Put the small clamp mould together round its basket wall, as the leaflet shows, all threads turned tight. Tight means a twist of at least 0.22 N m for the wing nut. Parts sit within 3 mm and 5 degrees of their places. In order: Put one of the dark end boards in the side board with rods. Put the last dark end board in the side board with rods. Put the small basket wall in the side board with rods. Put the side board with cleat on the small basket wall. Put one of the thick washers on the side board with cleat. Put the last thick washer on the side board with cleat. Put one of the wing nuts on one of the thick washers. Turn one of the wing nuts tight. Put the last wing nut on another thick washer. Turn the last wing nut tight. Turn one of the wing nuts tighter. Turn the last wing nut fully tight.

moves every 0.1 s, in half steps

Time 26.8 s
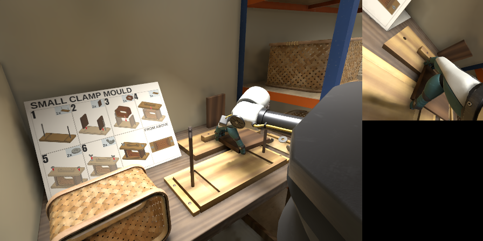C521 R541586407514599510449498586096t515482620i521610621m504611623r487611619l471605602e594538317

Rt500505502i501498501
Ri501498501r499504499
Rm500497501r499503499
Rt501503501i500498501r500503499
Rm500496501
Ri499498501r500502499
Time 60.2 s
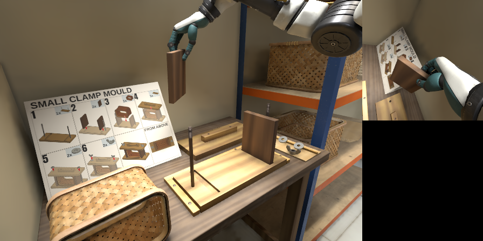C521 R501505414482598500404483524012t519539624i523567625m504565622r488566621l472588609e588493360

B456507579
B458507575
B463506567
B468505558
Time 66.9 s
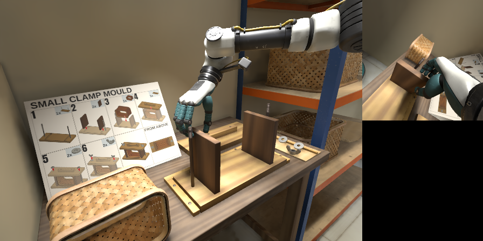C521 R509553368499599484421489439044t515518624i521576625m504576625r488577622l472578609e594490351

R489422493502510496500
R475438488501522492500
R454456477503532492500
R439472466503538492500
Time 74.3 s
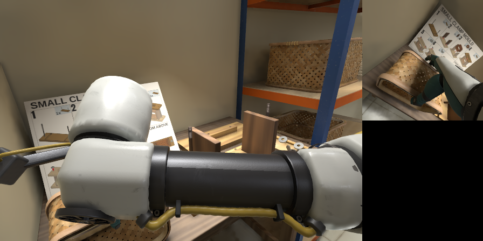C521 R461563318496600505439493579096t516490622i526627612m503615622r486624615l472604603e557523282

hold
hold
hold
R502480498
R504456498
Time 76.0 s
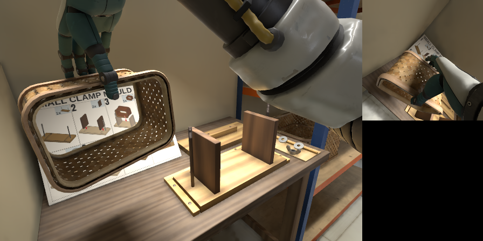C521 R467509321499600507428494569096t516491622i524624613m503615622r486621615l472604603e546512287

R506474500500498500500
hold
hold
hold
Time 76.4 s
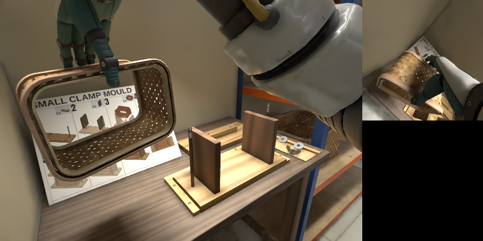C521 R468506322499600507427494569096t516490622i524624613m503615622r486621615l472604603e545511288

hold
hold
R502496496
hold
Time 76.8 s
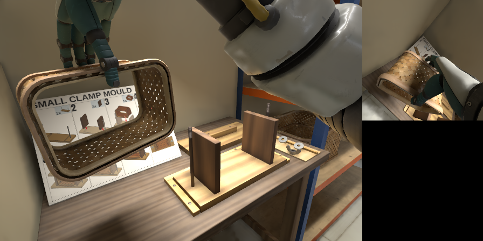C521 R468506321499600507428494569096t516490622i524624613m503615622r486621615l472604603e545511288

hold
hold
B501500499
B503499492
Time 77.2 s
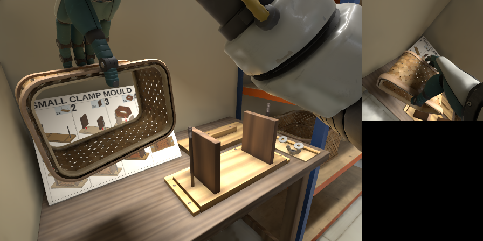C521 R467506321499600507428494569096t516490622i524624613m503615622r486621615l472604603e545511288

B507498479
B511497464
B516495450
B520494438
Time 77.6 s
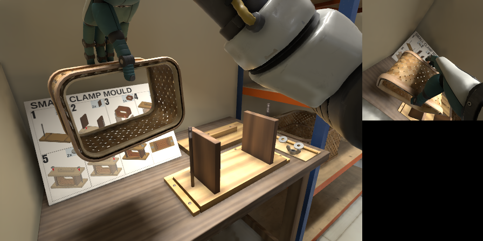C521 R472506335500600508434494575096t516490622i524624613m503615622r486621615l472604603e546511295

B523493430
B524492425
B525492422
B524492425
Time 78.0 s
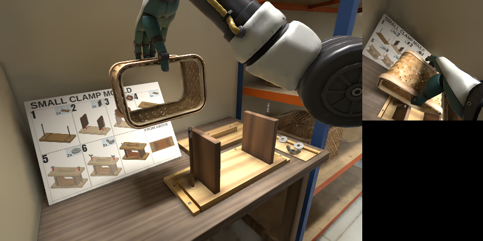C521 R487506365501600507451494587096t516490622i524624613m503615622r486621615l472604603e551511310

B522493431
B520494439
B516495449
B512497464
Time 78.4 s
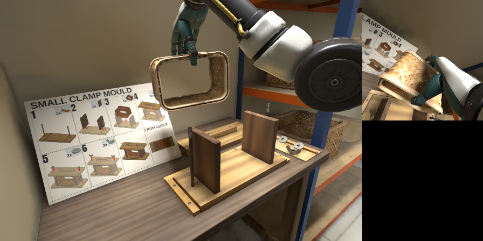C521 R505506388503600507468494595096t516490622i524624613m503615622r486621615l472604603e558511322

B506498480
hold
hold
hold
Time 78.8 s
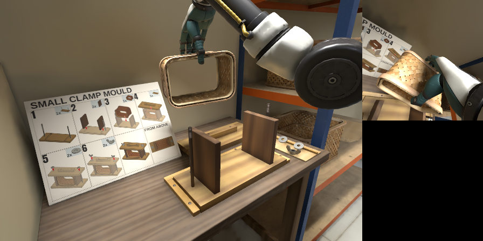C521 R509506392503600507471494596096t516490622i524624613m503615622r486621615l472604603e560511324

hold
hold
hold
hold
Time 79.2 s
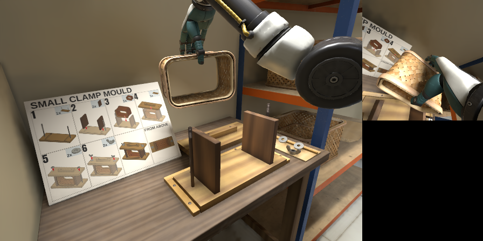C521 R509506392503600507471494596096t516490622i524624613m503615622r486621615l472604603e560511324

hold
hold
hold
hold
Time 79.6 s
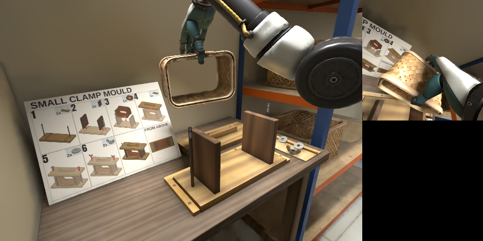C521 R509506392503600507471494596096t516490622i524624613m503615622r486621615l472604603e560511324

R523502486500492502500
R548508472500484506500
R579516456503474508500
R594516443503468510500
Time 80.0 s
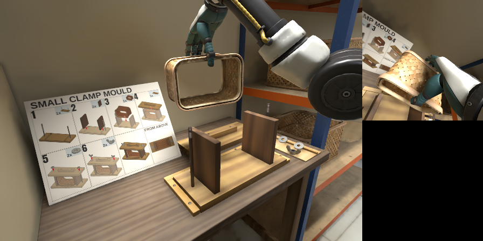C521 R516508388499600508463493593096t516490622i524624613m503615622r486621615l472604603e569518325

R595512433503466508500
R585508429500468506500
R563510435498476500500
R540518447494484496500
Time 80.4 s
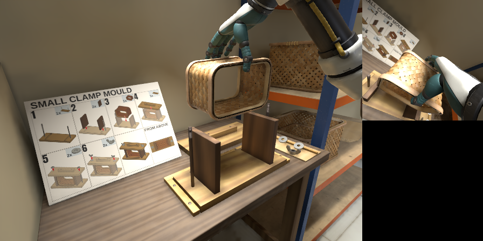C521 R533511376494599508445489583096t516490622i524624613m503615622r486621615l472604603e596526329

R518524469
R505528486
R500518496
hold
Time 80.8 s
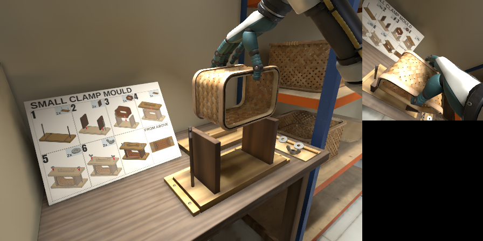C521 R535516372495600506443492582096t516490622i524624613m503615622r486621615l472604603e603527328

R500498498
R498498498500500498500
hold
R498496496
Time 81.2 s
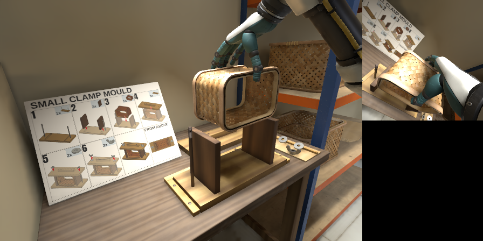C521 R535516372496600505443493582096t516490622i524624613m503615622r486621615l472604603e602527328

hold
R500504496500500502500
R500520498
R500536498
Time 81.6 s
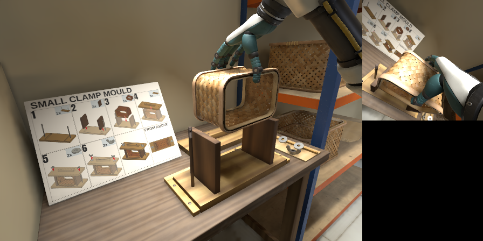C521 R535518372495600505443493582096t516490622i524624613m503615622r486621615l472604603e604528327

R500544498500500502500
R500548496
R500548496
R498554496
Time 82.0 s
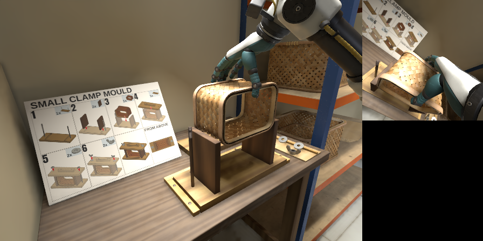C521 R536527372494600505443492582096t516490622i524624613m503615622r486621615l472604603e609530323

R498562498
R498570498
R500576498
R500576498
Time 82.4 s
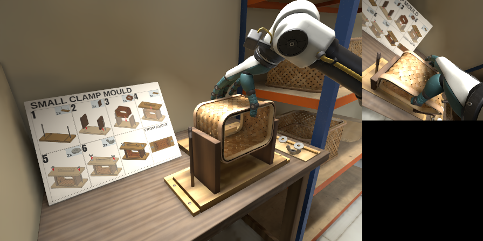C521 R535540372494600505443492582096t516490622i524624613m503615622r486621615l472604603e613533316

R500574498
R500562496
R500546496
R500532498
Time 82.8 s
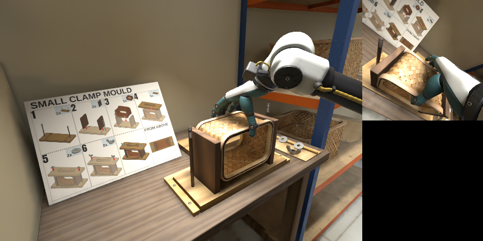C521 R535553372494600505443492582096t516490622i524624613m503615622r486621615l472604603e616535310

R498522498
R498516498
hold
hold
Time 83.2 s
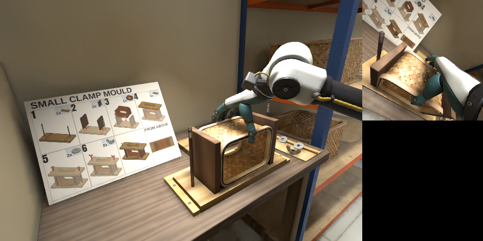C521 R535557372494600505443492582096t516490622i524624613m503615622r486621615l472604603e616536308

R500496498
hold
Rt499514503i499498501m501485503
Rt500505501i500499500m500495501
Rt500499499i500502499m500501499r500501499l500501499
Rt499497499i501505497m500503498r500503497l500503498
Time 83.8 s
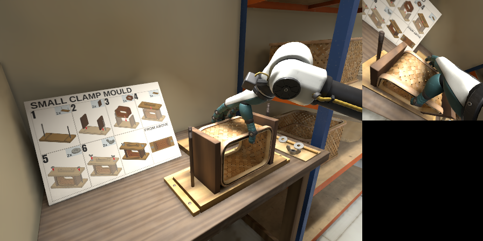C521 R535557372494600505443492582096t516490622i524624613m503616622r486621615l472604603e616536308

Rt500495498i500506495m500504497r500506496l500506496
Rt502483491i499507493m501518485r501512488l498517486
Rt501479488i498504495m501514487r501509490
Rt497483489i498501498m501508491r501504494
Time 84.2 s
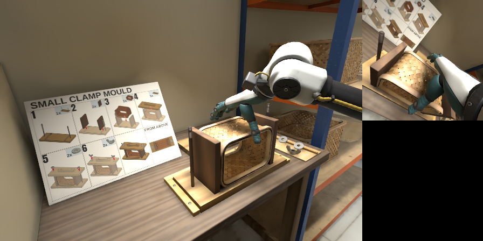C521 R535557372494600505443492582096t517470613i523631606m504632608r487632604l470620589e616536308

Rt498492493l499506493
Rt499496495i499499500r500499501l499504495
Ri499499500
hold
Rr500499500
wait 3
R500492498
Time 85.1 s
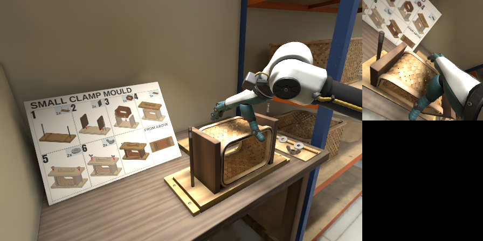C521 R535557372494600505443492582096t515464606i521630607m504631608r487631604l469624585e616536308

R500470498
R498446500
R495430508500498500500
R492430525498498498500
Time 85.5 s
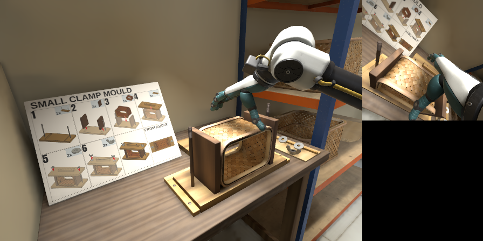C521 R535548373494600505442492581096t515464606i521630607m504631608r487631604l469624585e615535312

R486446557498498496500
R482468588498500496500
R480490612498500496500
R481502622498498496500
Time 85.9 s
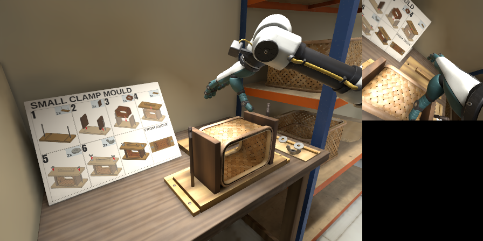C521 R533542387496600503442495581096t515464606i521630607m504631608r487631604l469624585e611528327

R485514623498498496500
R491524623498498496500
R499540618
R506554610498498498500
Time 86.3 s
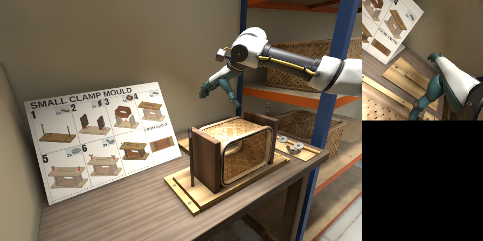C521 R531549413499600500441499580096t515464606i521630607m504631608r487631604l469624585e602520338

R517570597
R526582584500498500500
R531590560502498500500
R525586540502498500500
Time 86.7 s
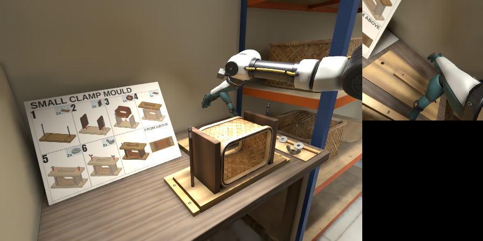C521 R535564429500600499439501580096t515464606i521630607m504631608r487631604l469624585e595514343

R515570519
R506550506
R502526496
hold
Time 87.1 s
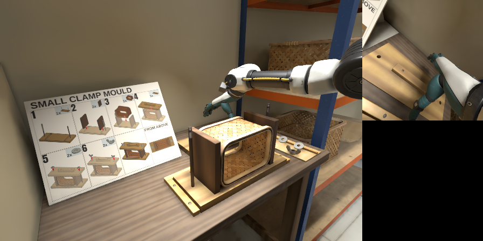C521 R536573431500600499439500579096t515464606i521630607m504631608r487631604l469624585e591513343

hold
hold
hold
R500506496t500507507i500488510m500488510r500488510l502489511
R500514496t500512510
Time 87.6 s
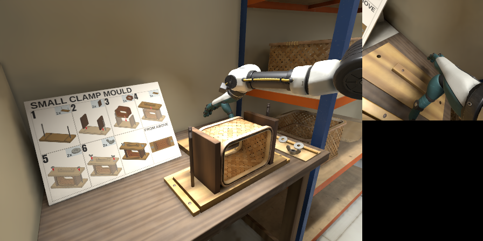C521 R537574431500600500439500579096t515465607i521628609m504629610r487628607l470621588e590513342

R500520496i500488510m500488510r500488509l502489510
R500520496t500508506i500488508m500487508r500488508l501489508
R500518496t500505503i500487507m500487507r500489507l500485509
R500514496t500504502i500486506m500487505r500489505
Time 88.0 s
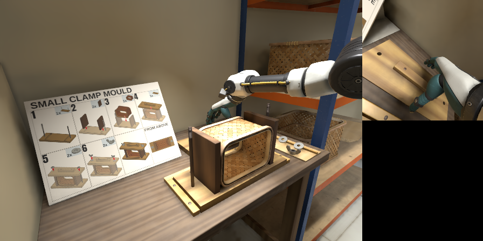C521 R536579430500600499439500579096t515477617i521611622m504611623r487612619l472603603e588512342

R502512496t500504502i500488504m500488503r500488503l500491504
R502514496t500505503i500491502m500490501r500489501l500490504
R502512496t500508505i500488501m500487501r500487500l500491502
R502512498t500507504i500488500m500488500r500488500l500493501
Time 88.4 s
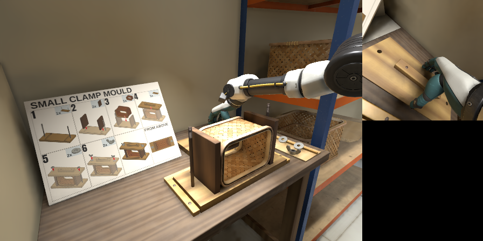C521 R536582431500600499439500579096t515484621i521596626m504596625r488597622l472589609e585511342

R502512496t500512503i500489500m500488500r500488500
R502512496t500512502i500496500m500495500r500495500
Ri500495500m500495500r500495500
Rt500512500i500497500
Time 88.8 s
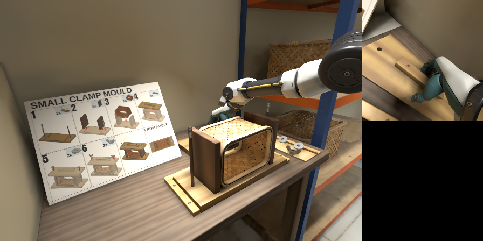C521 R536585431500600499439500579075t515496624i521586625m504586626r488587621l472586609e583509343

Rt500512500
Rt500505500
Rt500508500i500494499m500497499
Rt500503500i500499500m500500499
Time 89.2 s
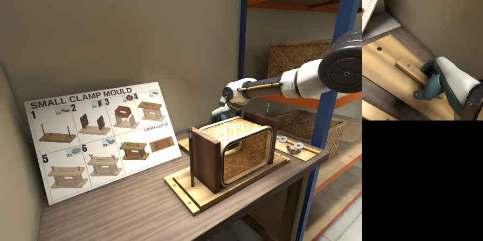C521 R536585431500600499439500579062t515507625i521583625m504583625r488584622l472586609e583509343

Rt501510500i500496500m500498500
Rt500501500i500503501m500501501
Rt500499500i500502500
Ri500503500
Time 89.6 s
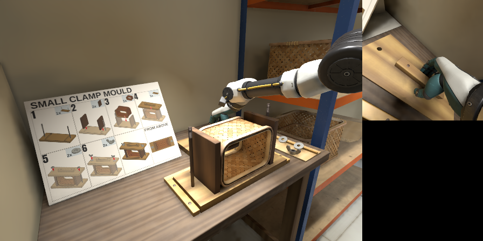C521 R536585431500600499439500579055t515512625i521582626m504582626r488584622l472586609e583509343

hold
hold
Rt502515500i500488500m500489500r500488500
Rt502522500i502492501m499490501r499489500
Rt503527498i502484498m499487499r500489500
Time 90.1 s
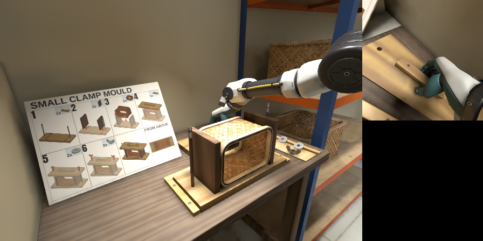C521 R536585431500600499439500579038t516522625i521575626m504575626r487575622l472586609e583509343

Rt503526496i501484497m500487497r500491500
Rt504527492i499484496m501486496
Rt503530490i499485496m501486496
Rt502531490i499485496m501485494
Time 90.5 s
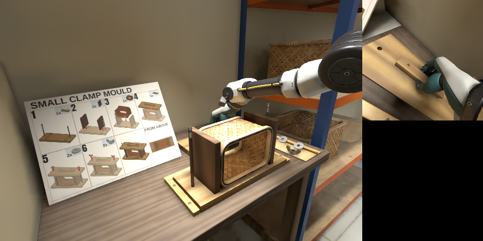C521 R536585431500600499439500579022t518532625i523570625m504568626r487568622l472586609e583509343

R502494496t500531489r500498499
Rt499531489r501497499
Rt499532488i499484495r501496499
Rr501495499
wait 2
R502476496
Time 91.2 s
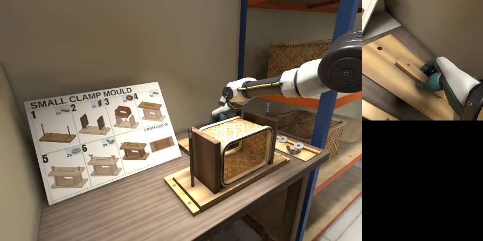C521 R536585431500600499439501579022t518533626i524570625m504568626r488567622l472586609e583509343

R502454496
R500426498502500500500
R500406498
R500386494500500500500
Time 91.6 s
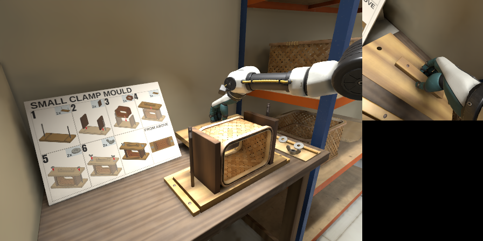C521 R537573431501600499439501579022t518532627i524569625m504568625r488566622l472586609e590513342

R499378492
R497372490498500500500
R499378488
R497378484500500498500
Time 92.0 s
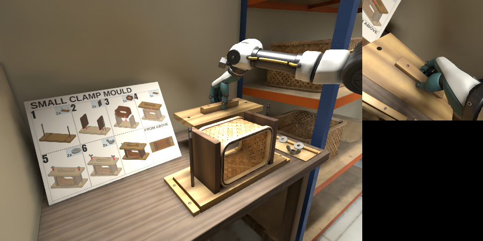C521 R537552429501600498439502580022t518532627i524569625m504567625r488566622l472586609e597512345

R497380482
R495392480500500500500
R495408482
R497430484
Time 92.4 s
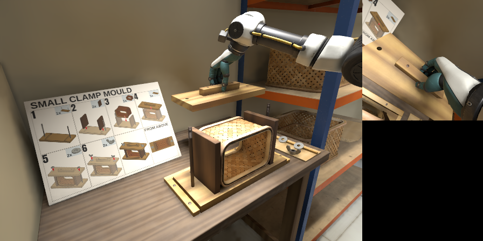C521 R535534426501600498440502580022t518532627i524569625m504567625r488566622l472586609e599509348

R497450490
R500472494
R500484496
hold
